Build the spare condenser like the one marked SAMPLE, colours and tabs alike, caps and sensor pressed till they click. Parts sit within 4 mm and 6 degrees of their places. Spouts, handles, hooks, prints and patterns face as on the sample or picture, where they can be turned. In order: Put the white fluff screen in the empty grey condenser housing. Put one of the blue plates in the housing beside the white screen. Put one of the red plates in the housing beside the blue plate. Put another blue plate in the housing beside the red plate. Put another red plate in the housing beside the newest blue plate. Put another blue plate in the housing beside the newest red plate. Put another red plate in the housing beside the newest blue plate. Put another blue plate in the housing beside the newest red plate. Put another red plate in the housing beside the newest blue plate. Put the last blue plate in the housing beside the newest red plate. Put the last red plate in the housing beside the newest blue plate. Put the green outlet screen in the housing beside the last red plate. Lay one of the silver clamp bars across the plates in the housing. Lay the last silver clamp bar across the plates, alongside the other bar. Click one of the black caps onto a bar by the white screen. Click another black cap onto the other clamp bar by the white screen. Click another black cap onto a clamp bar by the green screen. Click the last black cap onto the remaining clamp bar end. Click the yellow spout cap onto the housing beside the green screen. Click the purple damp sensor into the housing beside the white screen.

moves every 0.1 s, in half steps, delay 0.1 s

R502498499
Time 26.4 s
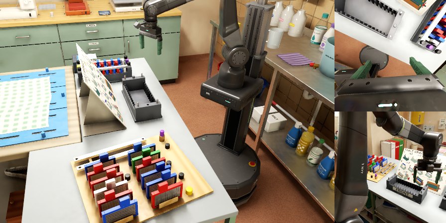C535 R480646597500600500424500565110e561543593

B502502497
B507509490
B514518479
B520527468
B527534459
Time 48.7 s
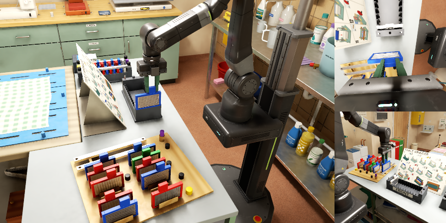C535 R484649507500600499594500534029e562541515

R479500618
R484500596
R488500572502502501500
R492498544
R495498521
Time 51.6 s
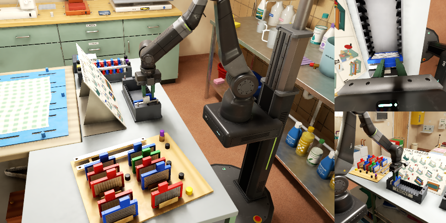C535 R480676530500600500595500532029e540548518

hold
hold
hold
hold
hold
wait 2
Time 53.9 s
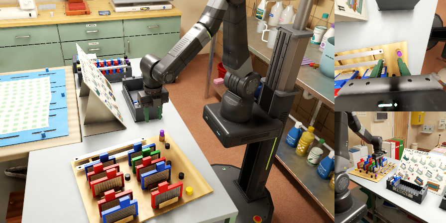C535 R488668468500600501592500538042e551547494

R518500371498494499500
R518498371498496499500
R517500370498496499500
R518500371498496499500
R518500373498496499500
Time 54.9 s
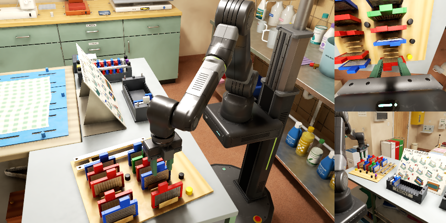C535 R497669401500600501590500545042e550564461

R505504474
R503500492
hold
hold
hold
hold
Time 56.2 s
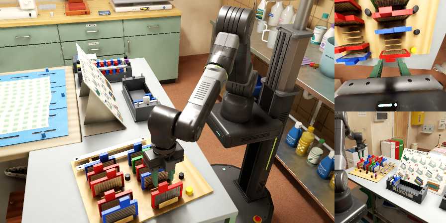C535 R497670397500600500589500545042e550565459

R502524501
R499530502
R501524503
R501512503500498500460
R501502503500498500460
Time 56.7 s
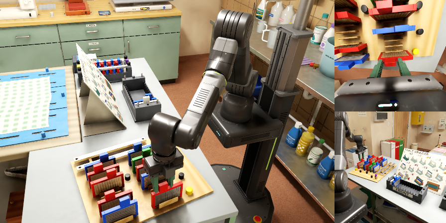C535 R498677397500600501589500546042e548568456

R501500503498500499460
R501498503497500501468
R501496503499500502500
R501486503
R501468503
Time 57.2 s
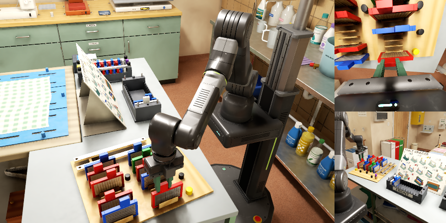C535 R498675397500600500589500546029e549567457

R501436504
R499410508
R497400527
R492408548
R486432578501502498500
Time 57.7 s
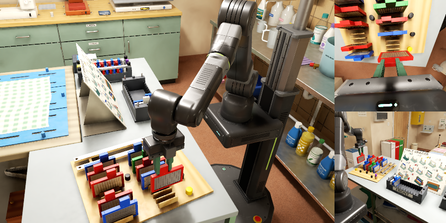C535 R497655402499600500589501546029e552559467

R480454601
R477476619500502500500
R477490630500504500500
R477496631
R475498631502504501500
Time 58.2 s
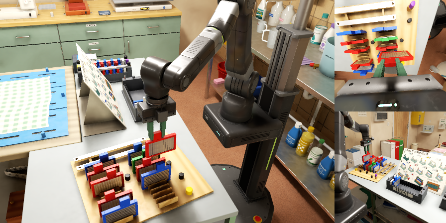C535 R490649433500600499590500543029e555549486

R475498631502506501500
R477498631500506500500
R477498630500506500500
R475498629502506501500
R475498631502506501500
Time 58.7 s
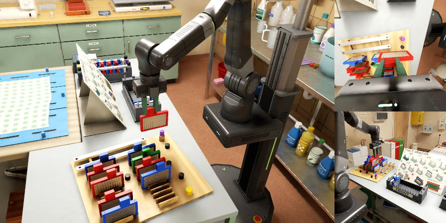C535 R484649468500600499592500538029e557544502

R475498631502506501500
R475500631502504501500
R473498628502504501500
R475498629500504500500
R475500629500504500500
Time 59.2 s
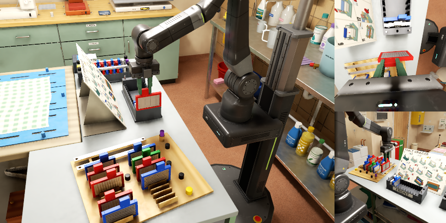C535 R477648503500600499594500534029e556542512

R475500624
R475498616502502501500
R481498595
R484498571
R490498541
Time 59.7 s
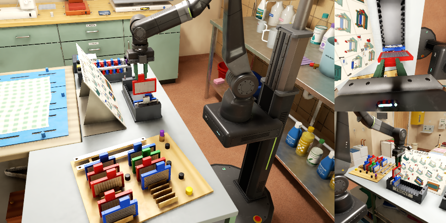C535 R471648530500600499595500533029e551543520

R495500520
hold
R502498501
hold
hold
hold
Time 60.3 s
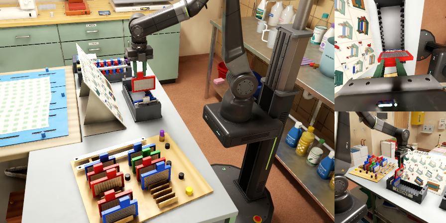C535 R471649533500600499595500533029e550544520

hold
R501498498
R501500496
hold
R503498497
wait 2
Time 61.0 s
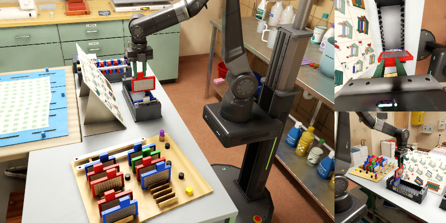C535 R471649532500600499595500533029e550544520

R502506501502500501500
R502516501
R503538499
R503558499
R502570501
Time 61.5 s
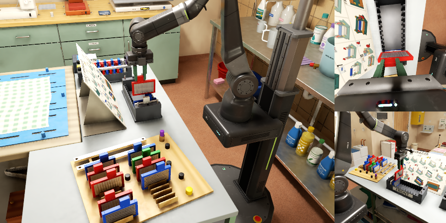C535 R471659532500600500595500533029e546545520

R502572501
R502566501
R503556499
R503542499
R503530499
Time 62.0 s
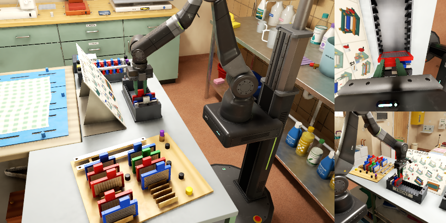C535 R471674532500600500595500533029e536550519

R503514499
R502506501
R502500501500500500500
hold
hold
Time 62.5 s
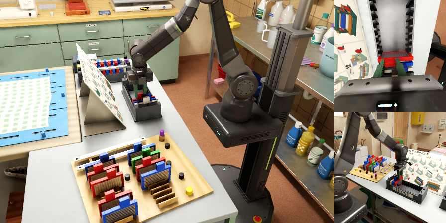C535 R471676532500600500595500533029e534551519

R503500499500500500513
hold
hold
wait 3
R502490501
R502474501
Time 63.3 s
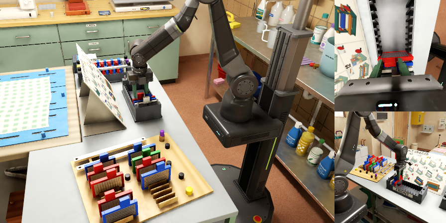C535 R471675532500600500594500533042e534550519

R504464495
R504462487
R510470465
R515484437500498500500
R523496407
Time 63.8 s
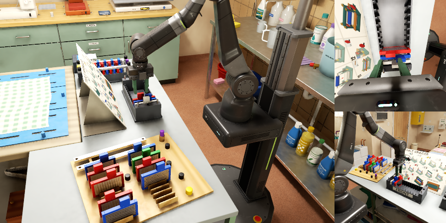C535 R473668522500600500594500534042e541547516

R527500384500498500500
R531500371499496502500
R530498367499494502500
R530498367498494499500
R530500367498494499500
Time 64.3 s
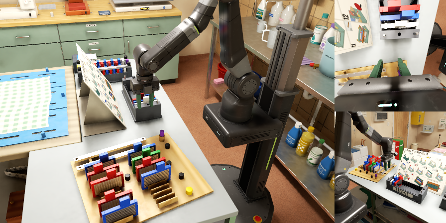C535 R480668491500600501593500537042e547546504

R531500365498494499500
R531498365498494499500
R530498367498494499500
R529498366498494499500
R529500366498494499500
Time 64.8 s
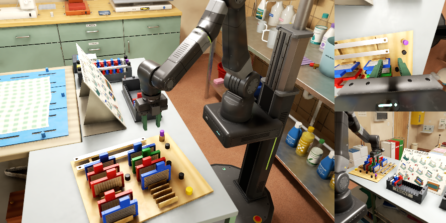C535 R488668452500600501590500543042e549549490

R530502367
R528502374497498501500
R525504388497498501500
R519506412498498499500
R514506441498498499500
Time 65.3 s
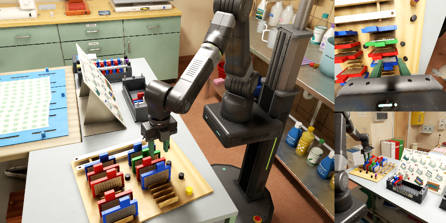C535 R495669422500600501590500545042e550555474

R506504468
R504502489
R503502499
hold
hold
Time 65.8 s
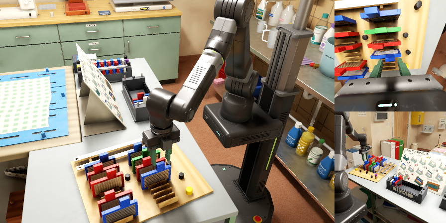C535 R495670419500600500589500545042e550557471

hold
hold
hold
R500496506
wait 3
R501506503
R501516503
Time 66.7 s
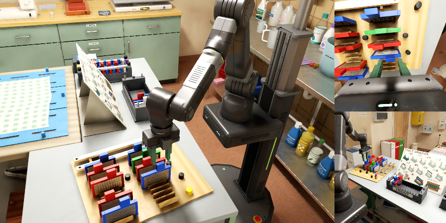C535 R495670420500600500589500545042e550557471

R501526503
R501530503
R501522503
R501512503500500500460
R501504503500500500460
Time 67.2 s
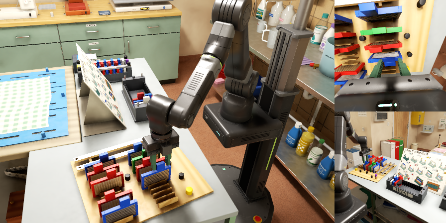C535 R495677420500600500589500545042e548559469

R501500503500500500460
hold
hold
R501498503500500500471
R501494503
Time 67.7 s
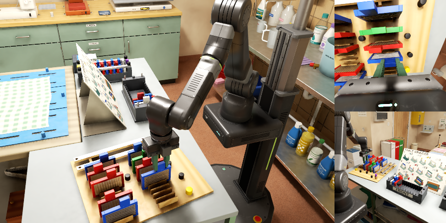C535 R495677420500600500589500545029e548559468

R501484503
R501468503
R501436503
R500408506
R498400518
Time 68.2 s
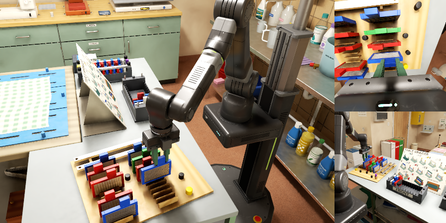C535 R495664420500600500589500545029e551555474

R495410534
R491432564500502500500
R488456591
R484476615500502500500
R482490627500504500500
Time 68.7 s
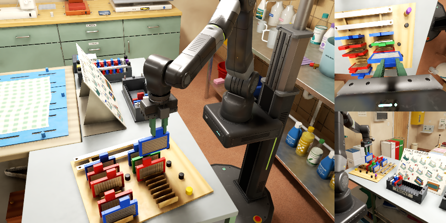C535 R492649439500600500590500544029e557547490

R480498633500504500500
R480500633500504500500
R482498633502506501500
R480498633502506501500
R480498633502506501500
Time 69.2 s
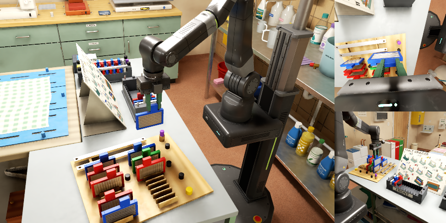C535 R486649478500600499592500539029e560542505

R480500633502506501500
R480500633502506501500
R478498632502506501500
R480498633
R481498631502504501500
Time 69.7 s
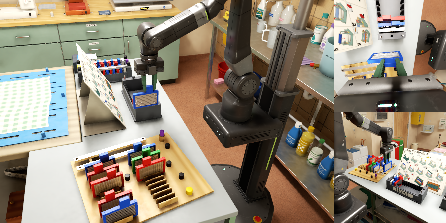C535 R481648513500600499594500535029e560541515

R480500626
R481500618502502501500
R484500598502502501500
R488498572
R494498542
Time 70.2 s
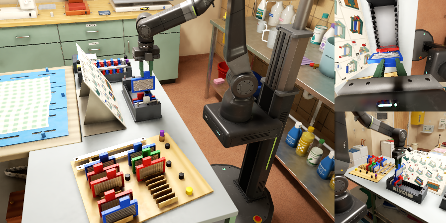C535 R477649538500600500595500533029e555542522

R497498520
R498500506
hold
hold
hold
hold
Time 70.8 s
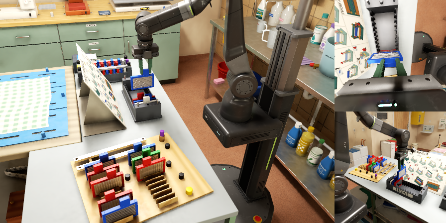C535 R477649540500600500594500533029e554542522

hold
R503498499
R503498497
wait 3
R501506498
R501518498
R503538499
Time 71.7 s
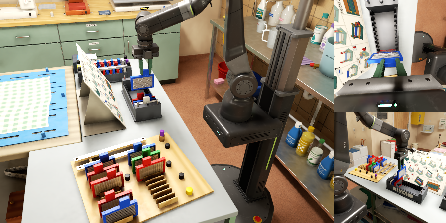C535 R477650540500600500595500533029e553543522

R502558501
R502570501
R501572498
R503566499
R503556499
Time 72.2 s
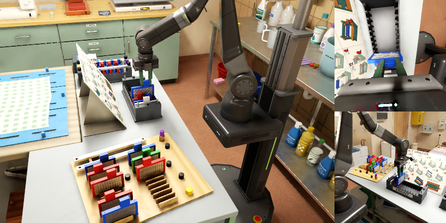C535 R477667540500600500595500533029e542547522

R502542501
R503530499
R503516499
hold
R502500501
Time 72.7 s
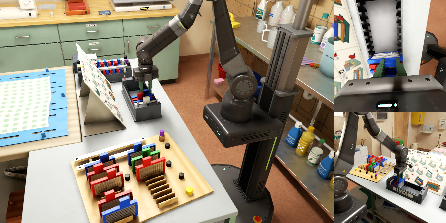C535 R477676540500600500595500533029e537549522

hold
hold
R500500500500500500513
hold
hold
R503498499
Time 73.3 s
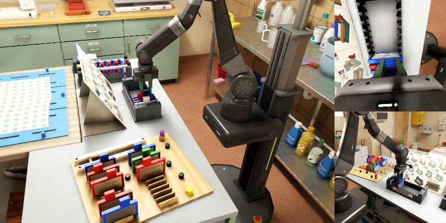C535 R477676540500600500594500533042e537549522

R503490499
R503476499
R502464494
R504460487
R505470466
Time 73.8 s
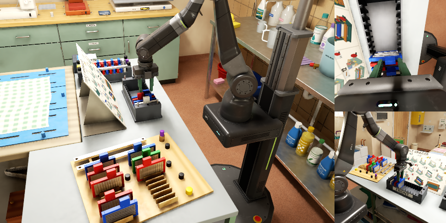C535 R477671539500600500595500533042e542547522

R505484436
R506496407500498500500
R508500382500496500500
R510500370500496500500
R510498364500496500500
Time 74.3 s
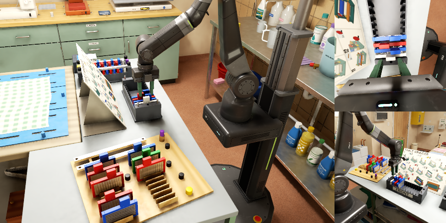C535 R478668513500600501594500535042e546546512

R510498364497494501500
R508500363497494501500
R508500363498494499500
R508500363498494499500
R510500364498494499500
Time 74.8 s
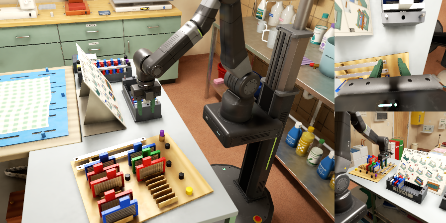C535 R480668480500600501592500539042e546548498

R510498364498494499500
R508498363498494499500
R508500363497496501500
R508502372497496501500
R507504386
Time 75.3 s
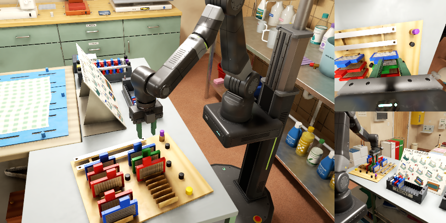C535 R483668443500600500590500543042e545554481

R505506411498498499500
R505508441
R504504470
R501500490
R500500500
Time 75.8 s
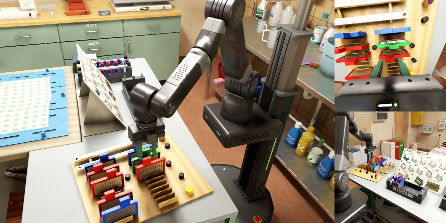C535 R484670425500600500589500545042e544559473

hold
hold
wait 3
R501498504
hold
hold
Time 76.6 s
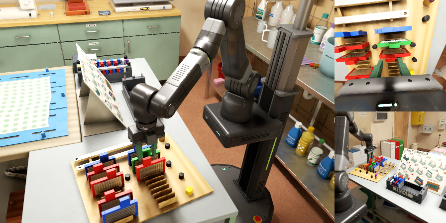C535 R483670425500600500589500545042e544559473

hold
R501504503
R501514504
R501526504
R501530503
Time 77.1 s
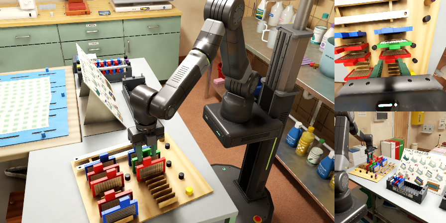C535 R483673426500600500589500545042e542560472

R502522501
R501512503498500499460
R503504503498500499460
R501500503500500500460
R501498503500500500464
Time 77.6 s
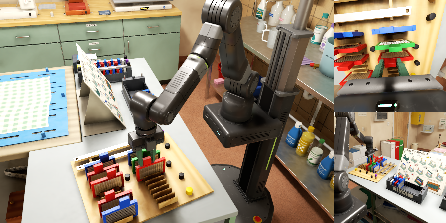C535 R483677425501600499589500545029e541561471

R501498503
hold
R501496503
R501486503
R501468503
R501438503
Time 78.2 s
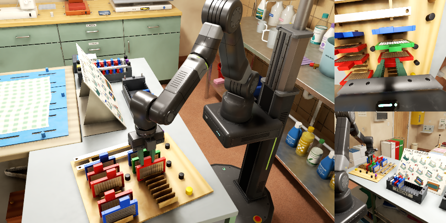C535 R483675426501600499589500545029e542560472

R501412504
R499400515
R497408533
R493430559
R490454585500502500500
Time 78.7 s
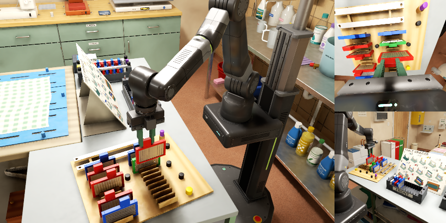C535 R482652432501600499589500545029e549552483

R486476609
R485488626502504501500
R484496630502504501500
R484498630502504501500
R483500630502506501500
